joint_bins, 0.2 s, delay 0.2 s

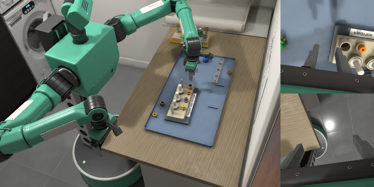R joints 140 71 -120 120 -68 98 -134, 440 -372 246, 0 0 -100, 0 -100 0, 110. L joints 103 54 -105 112 -84 83 -116, 535 265 89, 0 -1 -100, 14 -99 1, 36. Torso joints 578. Base. Camera 956 -796 1161, -42 56 -72, 86 49 -12

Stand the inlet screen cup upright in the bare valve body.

128 128 128 128 128 128 128 255 132 150 122 129 124 128 107 84 129 128 128 128
